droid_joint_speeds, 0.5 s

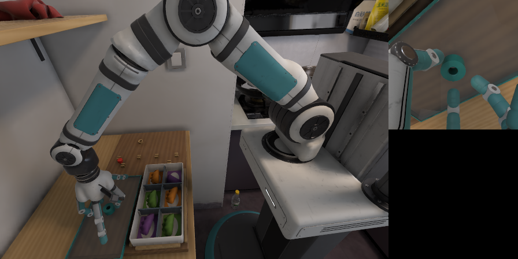R joints -1 42 94 0 44 5, 633 9 68, 0 0 -100, 100 -7 0, 49, tips 0 -32 147, 113 -37 129, 19 26 147, -19 27 147, -107 -35 134. Torso joints 735. Base. Camera 366 363 598, -7 -81 -59, -99 11 -3

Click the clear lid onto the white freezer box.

[0.00, 0.05, 0.01, 0.01, -0.07, -0.03, 0.82, 0.000, 0.020, 0.000, 0.000, 0.000, 0.000, -0.009, -0.013, 0.000, 0.012, -0.015, 0.000, 0.000, 0.000, 0.000, 0.000, 0.000, 0.000, 0.000]
